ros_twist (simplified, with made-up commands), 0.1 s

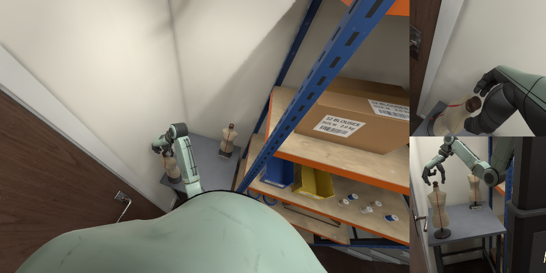R 405 399 383, 0 0 -100, -1 100 0, 63, tips 20 12 149, 30 92 150, 8 95 150, -13 49 80. Base. Head 21 52. Camera 100 27 1085, 57 22 -79, 36 -93 0

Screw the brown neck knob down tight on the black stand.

twist: {linear: {x: 0.000, y: 0.000, z: 0.000}, angular: {x: 0.00, y: 0.00, z: 0.00}}
gripper: {position: 0.055}
thumb: {thumb_x: 0.000, thumb_y: 0.022, thumb_z: 0.000}
index: {index_x: 0.000, index_y: -0.020, index_z: 0.000}
middle: {middle_x: 0.000, middle_y: -0.016, middle_z: 0.000}
ring: {ring_x: 0.000, ring_y: 0.000, ring_z: 0.000}
cmd_vel: {linear: {x: 0.000, y: 0.000}, angular: {z: 0.00}}
head: {pan: 0.00, tilt: 0.00}
